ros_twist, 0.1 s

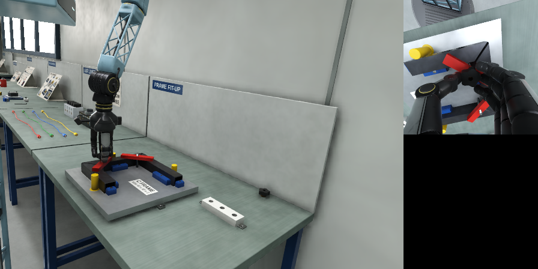R 262 282 117, 0 6 -100, -15 99 6, 35, tips 0 -29 176, 30 19 176, 0 30 178, -30 19 176. Camera 277 -772 481, 34 91 -24, 94 -32 10

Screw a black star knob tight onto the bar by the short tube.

twist: {linear: {x: -0.002, y: 0.003, z: 0.013}, angular: {x: -0.01, y: 0.02, z: -0.80}}
gripper: {position: 0.020}
thumb: {thumb_x: 0.000, thumb_y: 0.000, thumb_z: 0.000}
index: {index_x: 0.000, index_y: 0.000, index_z: 0.000}
middle: {middle_x: 0.000, middle_y: 0.000, middle_z: 0.000}
ring: {ring_x: 0.000, ring_y: 0.000, ring_z: 0.000}
